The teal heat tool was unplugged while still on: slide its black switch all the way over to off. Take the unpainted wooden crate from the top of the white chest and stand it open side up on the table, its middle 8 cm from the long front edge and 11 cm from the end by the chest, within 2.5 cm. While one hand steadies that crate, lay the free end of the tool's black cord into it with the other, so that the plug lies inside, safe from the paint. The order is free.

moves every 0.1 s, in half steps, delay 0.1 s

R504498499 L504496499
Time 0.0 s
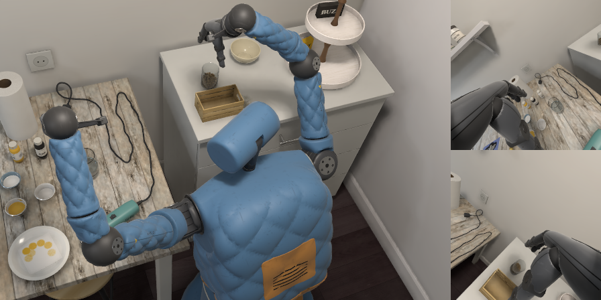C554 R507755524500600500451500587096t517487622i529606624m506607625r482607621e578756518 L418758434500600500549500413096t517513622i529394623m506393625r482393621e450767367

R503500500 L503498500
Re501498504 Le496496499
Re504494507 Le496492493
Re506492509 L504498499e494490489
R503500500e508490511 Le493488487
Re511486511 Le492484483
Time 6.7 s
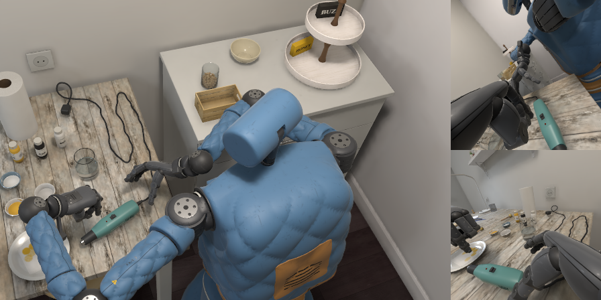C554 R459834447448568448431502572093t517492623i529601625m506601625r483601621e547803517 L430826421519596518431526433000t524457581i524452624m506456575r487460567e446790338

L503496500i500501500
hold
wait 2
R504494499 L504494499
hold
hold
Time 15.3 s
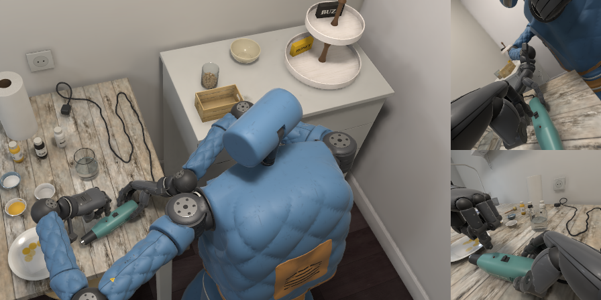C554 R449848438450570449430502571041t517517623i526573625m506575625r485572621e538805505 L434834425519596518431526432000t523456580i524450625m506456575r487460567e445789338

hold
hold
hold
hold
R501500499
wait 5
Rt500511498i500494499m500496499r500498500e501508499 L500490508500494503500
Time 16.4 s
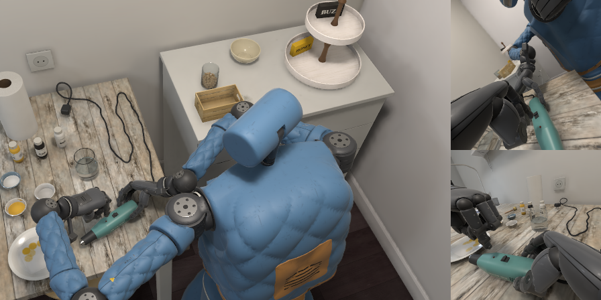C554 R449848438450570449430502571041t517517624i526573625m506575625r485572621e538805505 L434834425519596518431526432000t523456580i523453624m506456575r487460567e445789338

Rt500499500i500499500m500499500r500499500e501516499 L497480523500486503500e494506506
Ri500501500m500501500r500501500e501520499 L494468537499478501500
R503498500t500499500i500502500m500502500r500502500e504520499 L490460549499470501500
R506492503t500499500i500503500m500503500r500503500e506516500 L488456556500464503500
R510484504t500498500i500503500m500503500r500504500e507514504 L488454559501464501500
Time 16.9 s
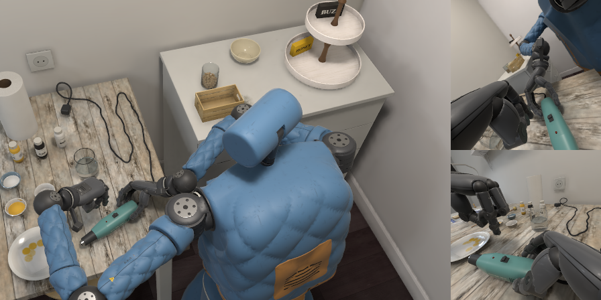C554 R449848438450571449430502571045t517514624i526574625m506576625r485573621e539808505 L432828433515597520443524422000t523456580i523453624m506456575r487460567e444790340

R514466509t500493500i501509500m500508500r499511500e511518511 L488458559501464501500
R521446519t500489500i501514500m500512500r499513500e515508521 L487464561500462503500
R531430529501502499500t500486500i502517500m500516500r498518500e518482533 L485468562500462503500
R538420538500502497500t500487500i501514500m500517499r499516499 L484472564500464503500
R542420548500504494500t500484498i501514499m500518499r498519499e527438550 L480478565499464501500
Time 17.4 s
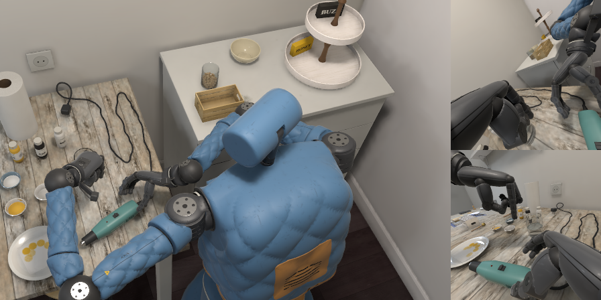C554 R454837442450571450431502572069t517504624i527589625m506589625r484588622e542809510 L427818450505597523473523406000t523456580i523453624m506456575r487460567e438787345

R545424554500506494500t500488498r499513500e532402553 L478484566499462501500
R546424555501506496500m500507500e541378550 L477488565500462503500
R548424557501506493500i500505499e549388541 L477492565500464503500
R549428558501506493500e555424539 L474496568500464503500
R552434561501506493500 L473498569500462503500
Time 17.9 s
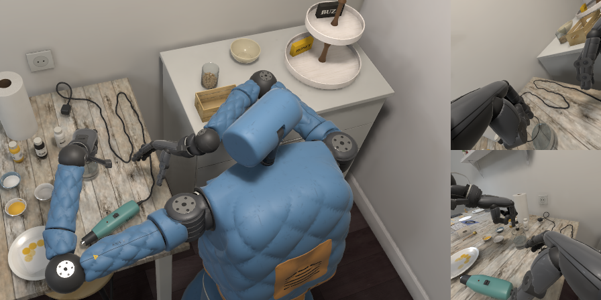C554 R466817458452574453435505576096t517487622i529604624m506607624r482607621e553783523 L420815469496598522507522403000t523456580i523453624m506456575r487460567e427787359

R555444567501506493500 L473500569500462503500
R557450570501506493500 L473498569499462504500
R560460573501506493500 L473498569497462503500
R562468574501506493500 L473498569499462501500
R565478577501506493500 L471502568499462504500e487510600
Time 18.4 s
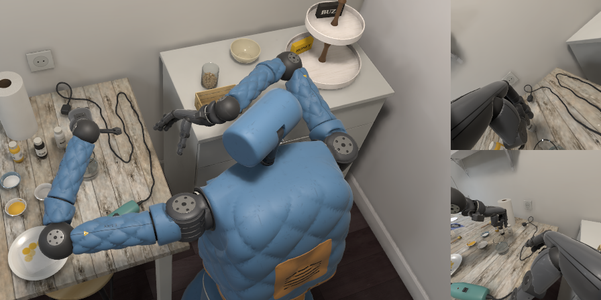C554 R481802477454577457440508580096t517487622i529606623m506607625r482607621e572773534 L412815489487598518540522411000t523456580i523453624m506456575r487460567e417793383

R567486577500506492500 L471502565499462504500
R567494577501506493500 L471502565499462504500
R566500578501506493500 L468508565497462503500
R565500580501506493500 L467510563497462503500
R565500577501506493500 L467514561499464504500
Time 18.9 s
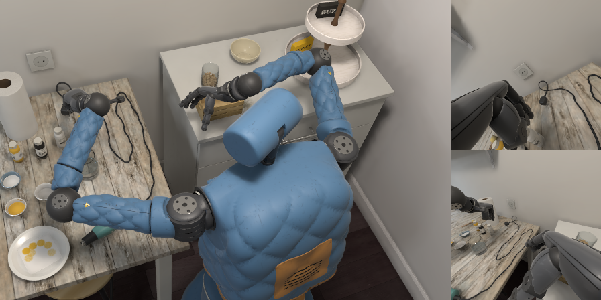C554 R499800499457581460446512583096t517487622i529606623m506607625r482607621e597774541 L403816508480597511569522430000t523456580i523453624m506456575r487460567e416796410

R566502575501506493500 L464518558499464504500e523500592
R566502578501506493500 L461522558497462503500e530496594
R566502578501506493500 L459524555497462503500
R565502577501506493500 L459528552497464503500
R556500565503506494500e559508486 L462528544499466504500
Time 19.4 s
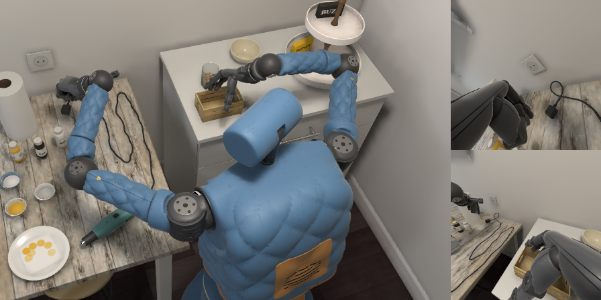C554 R517801522460584464452514586096t517487622i529606623m506607625r482607621e621779541 L392822525476597501588522458000t523456580i523453624m506456575r487460567e423796436

R548500554501504496500e548506486 L464526538499468504500
R536500543500504497500 L469522531500474503500
R527500530500504497500 L477516522500482503500
R514498514 L486508508499490501500
R504496504501500499500 L496500499
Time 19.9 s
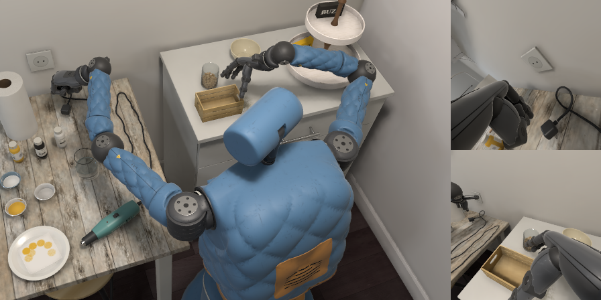C554 R529802537462586466456515588096t517487622i529606623m506607625r482607621e634781538 L383829536475597494596524483000t523456580i524453624m506456575r487460567e438795457

hold
hold
hold
hold
hold
R499496496 L500498492
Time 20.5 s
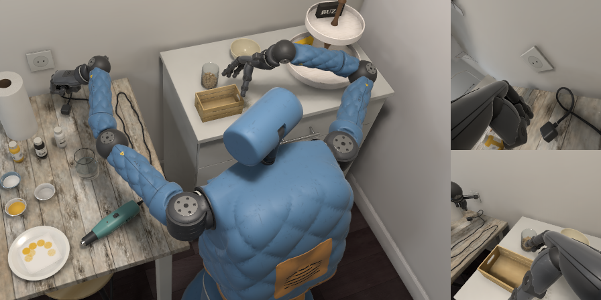C554 R529802538462586466456515589096t517487622i529606623m506607625r482607621e634781538 L382830536475597493596524484000t523456580i523453624m506456575r487460567e439795459

hold
hold
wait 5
Lt500500506i501493502m500500503
Lt498507527i502475505m500496520
L503496494t495530542i504455503m500474542
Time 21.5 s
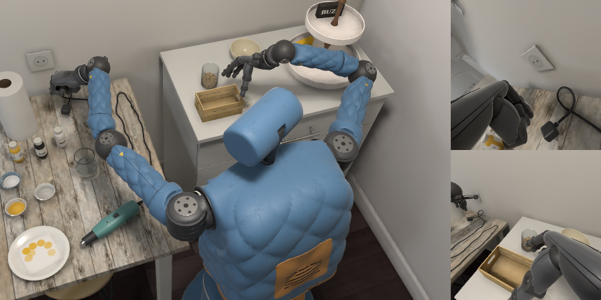C554 R529802537462586466456515588096t517487622i529606623m506607625r482607621e634781538 L382830536475597493596524484000t523456583i524449625m506456577r487460567e439795458

Lt495549535i504455499m500450544
L501498496t496550517m500442529
Lt498531502i502481495m500464509
R500498497 Lt499514498m500480500
Lt500505498
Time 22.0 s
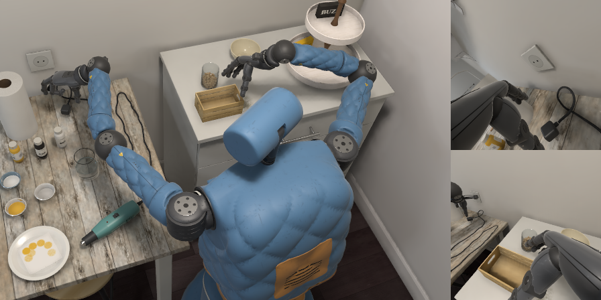C554 R529802537462586466456515588096t517487622i529606623m506607625r482607621e634781538 L382830536475597493596524484092t517509623i528401626m506399625r487460567e439795458

Lt500503499
hold
hold
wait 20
R501512499 L501502496501500499500t500491502i500501500m500502500
R501528499 L501506496503500497500t500486502i499506500m500508500
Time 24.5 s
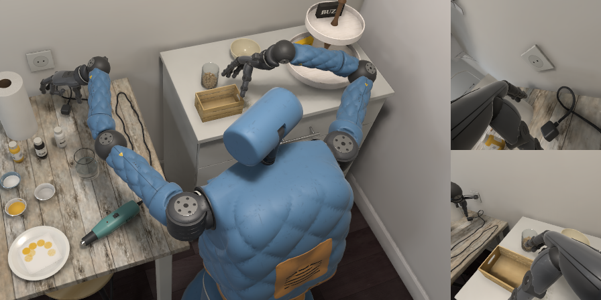C554 R529802537462586466456515589096t517487622i529606623m506607625r482607621e634781538 L382830536475597493596524484096t517513622i529398625m506393625r487460567e439795458

R503542500 L501512496503500494500t500484501i499510500m500512500
R503550500 L500516497506500492500t500492500i499508499m500512500
R501552499 L500520497506500492500t500496500i499506499m500511500
R500546497 L501520496504500493500t500498500m500505500
R500538497 L501514496506500494500m500504500
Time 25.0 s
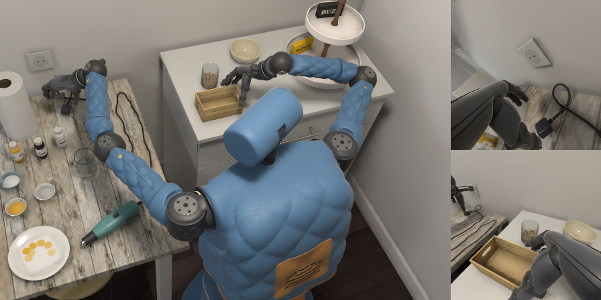C554 R529815538462586466456515588096t517487622i529606623m506607625r482607621e636787537 L382835536481598497597518485071t517497624i528410625m506409625r487460567e438797457

R501530499 L501508496504500496500
R501516499 Lm500501500
hold
hold
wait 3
Rt499500500
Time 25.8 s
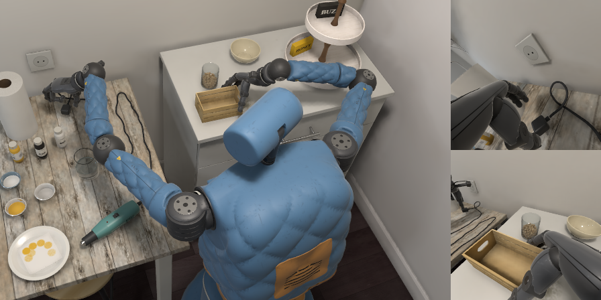C554 R529821538462586466456515588096t517487622i529606623m506607625r482607621e637790537 L382837536484599499598516485068t517496624i527411625m506411625r487460567e437798456

L503496497
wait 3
Rt500501500i499495501m500494500r500495500 Lt500494500i499506500m500506500
Ri499489501m500489500r501489500 Lt500489500i499511500m500511500
Ri499488501m500488500r501489500 Lt500497500i500501500m500501500
Ri499494500m500495500r501491499 Lt500488499i500505500m500505499r500499498
Ri500501500m500495500r500496500 Lt500498500i500504500m500504500r500499500
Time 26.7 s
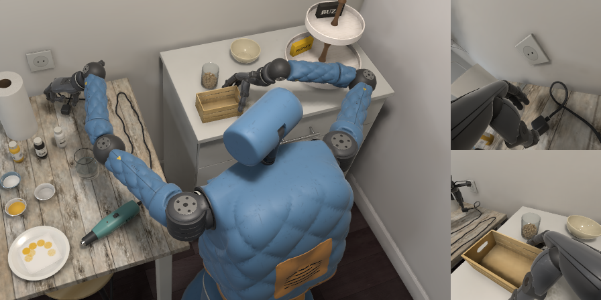C554 R529821538462586466456515588094t517486621i528596624m506596624r483596621e637790537 L382837536484599499598516485055t517489624i527417625m506417625r487460567e437798456

Rt500515504i500497501m500499500r500496500 Lt500497500i500505500m500505500
Rt501527505i499490501m500496500r500498500 Lt499500500i500501500m500501500r500500501
Rt501536504i499482501m500492500r500496500 Lt500488498i500505499m500504499r500500498
Rt500535502i499480501m500489500r500494501 Lt500499500i500502500m500502500r500501500
Rt500532502i498479501m500488500 Lt500495500i500504500m500504500r500500499
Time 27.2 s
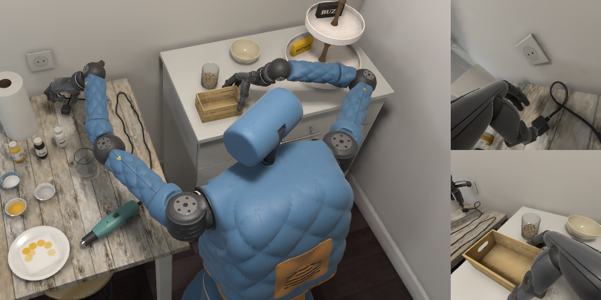C554 R529821537462586466456515588087t517494623i528597625m506597624r483596621e637790537 L382837536484599499598516485040t517479623i526423624m506423624r487459566e437798456

R501494499 L503506497t500505501i500499501m500499501r500500501
R500486497 L503518497i500499500
R500474497r500494500 L501528496
R500464497e496480501 L501532496
R501464499 L501532496
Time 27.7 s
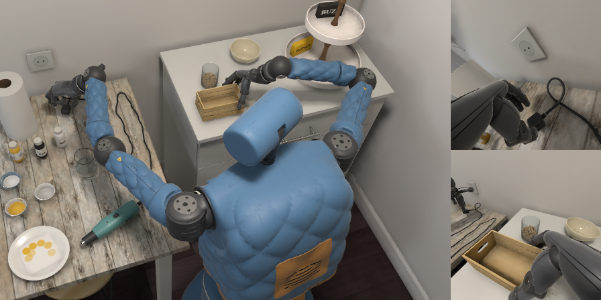C554 R529817537462586466456515588085t516496623i528597625m506597625r483596621e636789537 L382842536484599499598516485043t517483624i526423625m506423625r487459566e438800456

R501470499 L503530497
R500480497t501528502r501493501 L503522497
hold
L501498496
hold
